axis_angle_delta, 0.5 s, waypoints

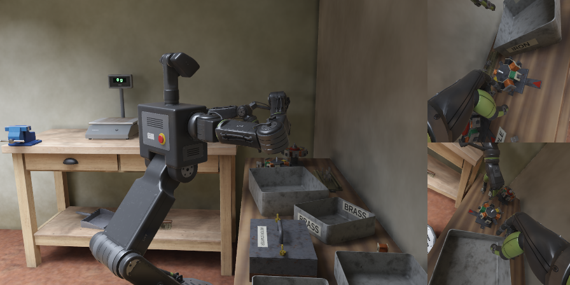R 340 -310 214, -1 0 -100, 87 50 -1, 13, tips 15 27 124, 15 67 126, 7 43 74, -10 40 66, -21 39 60. L 492 -114 122, 20 -2 -98, -4 100 -2, 25, tips 15 -19 124, 16 -75 126, 6 -43 72, -10 -40 64, -22 -40 56. Base. Camera -909 -1302 562, 65 73 -21, 74 -67 -2

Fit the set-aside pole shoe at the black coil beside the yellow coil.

right position: 0.0 0.0 0.0; gripper: 1.3; thumb: 0.0 0.0 0.0; index: 0.0 0.0 0.0; middle: 0.0 0.0 0.0; ring: 0.0 0.0 0.0; little: -0.1 0.0 0.0
left position: 7.2 9.3 -4.4; rotation: 0.05 0.97 0.25 11.2; gripper: 2.5; thumb: 0.0 0.0 0.0; index: 0.0 0.0 0.0; middle: 0.0 0.0 0.1; ring: 0.0 0.0 0.2; little: 0.0 0.0 0.3
base: 0.0 0.0 0.0
